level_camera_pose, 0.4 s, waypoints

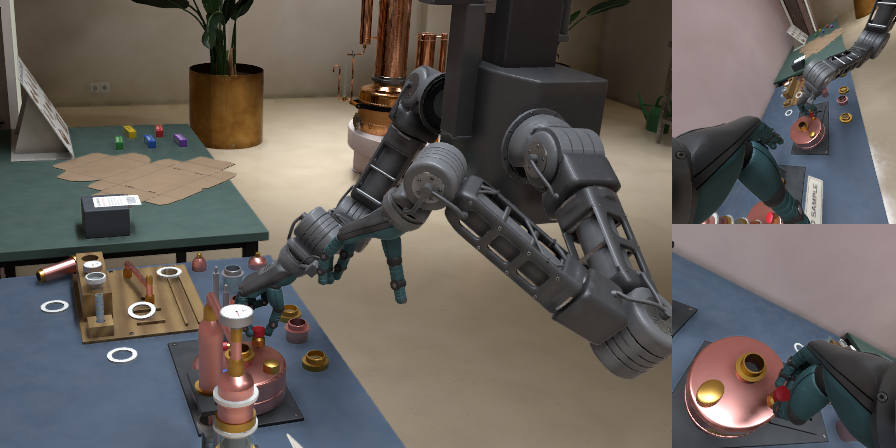R -107 742 1419, 0 100 0, -100 0 7, 18, tips 14 30 124, 24 62 125, 7 64 125, -10 43 56. L 71 518 1149, 0 100 0, 82 0 -58, 96, tips 15 12 123, 21 -106 124, 4 -106 125, -13 -107 122. Base. Camera 851, 2 35 94, 100 -5 0
R473685605500600500400500507018t500500500i500500500m500500500r500500500 L518630537500600500582500442096t500500500i500500500m500500500r500500500 B500500500

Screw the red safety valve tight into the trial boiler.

R473686605500600501400500510027t500496500i500504500m500504500
